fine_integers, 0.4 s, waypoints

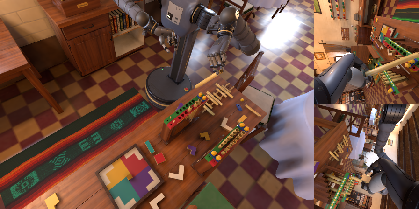R 427 262 1123, 31 84 -44, -93 35 2, 14, tips 15 27 124, 15 67 125, 6 43 74, -10 40 66, -21 39 60. L 453 556 1216, 11 68 -73, -99 14 -2, 6, tips 15 -32 124, 16 -60 126, 7 -45 63, -10 -42 56, -22 -41 51. Base. Camera 1035 707 1730, -42 -34 -84, -72 69 8
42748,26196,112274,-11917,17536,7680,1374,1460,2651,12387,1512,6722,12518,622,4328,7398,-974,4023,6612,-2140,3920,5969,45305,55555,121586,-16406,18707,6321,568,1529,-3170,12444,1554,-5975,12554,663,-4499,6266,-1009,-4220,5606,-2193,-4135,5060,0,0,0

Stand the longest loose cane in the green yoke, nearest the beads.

42735,26190,112280,-11919,17536,7685,1385,1470,2631,12389,1499,6684,12510,614,4351,7416,-985,4004,6591,-2107,3851,5896,49558,53070,123720,-14404,16671,8392,0,1702,-4654,12018,1750,-4588,12080,659,-4502,6258,-1057,-4168,5676,-2155,-4138,5047,1,0,4
